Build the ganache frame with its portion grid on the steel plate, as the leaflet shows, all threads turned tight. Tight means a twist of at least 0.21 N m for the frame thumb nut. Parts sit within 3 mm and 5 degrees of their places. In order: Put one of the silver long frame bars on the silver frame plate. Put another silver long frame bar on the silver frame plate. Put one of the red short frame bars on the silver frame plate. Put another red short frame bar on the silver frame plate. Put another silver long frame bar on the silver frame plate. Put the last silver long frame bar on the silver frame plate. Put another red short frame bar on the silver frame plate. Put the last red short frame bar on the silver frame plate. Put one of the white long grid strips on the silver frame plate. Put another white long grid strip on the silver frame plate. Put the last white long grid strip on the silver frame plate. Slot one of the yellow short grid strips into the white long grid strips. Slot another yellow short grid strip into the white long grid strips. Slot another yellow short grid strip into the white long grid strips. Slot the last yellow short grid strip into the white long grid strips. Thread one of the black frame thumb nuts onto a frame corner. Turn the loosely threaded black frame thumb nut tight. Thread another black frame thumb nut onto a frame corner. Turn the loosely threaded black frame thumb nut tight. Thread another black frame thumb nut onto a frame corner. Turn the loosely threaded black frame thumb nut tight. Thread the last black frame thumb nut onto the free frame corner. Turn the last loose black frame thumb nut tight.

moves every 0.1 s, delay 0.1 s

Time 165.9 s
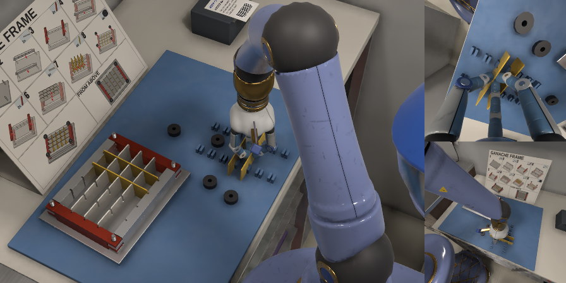C550 R515762457500600500412500547002t500488647i507504648m493504647e525640403

Rt500513494i488493491m514492491
R500498500t500512494i487493491m514491490
R500488500t500512494
R499476500
R496463499500499500500
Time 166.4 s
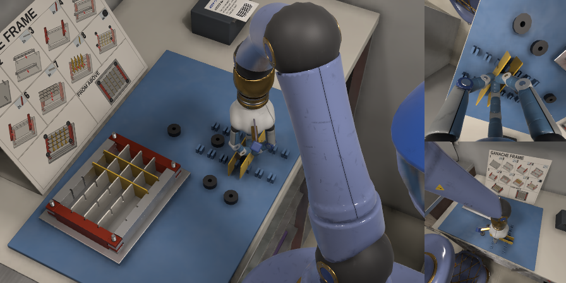C550 R514757457500600500412500547000t500491647i506504646m495504646e527638400

R489457496500495500500
R470468488500485500500
R450485479500473500500
R439496476499464500500
R439499475499458500500
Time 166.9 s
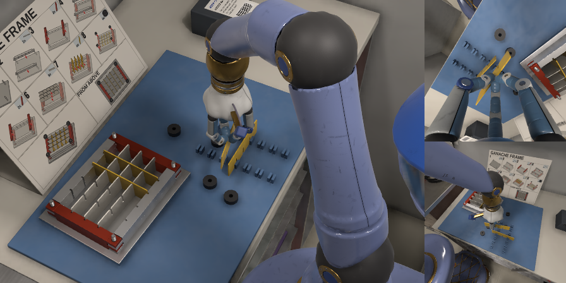C550 R496744449500600501401500514000t500491647i506504646m495504646e527634391

R441500476499455500500
R442500475500454500500
R441500475500455501500
R441500475499457501500
R444501477499463501500
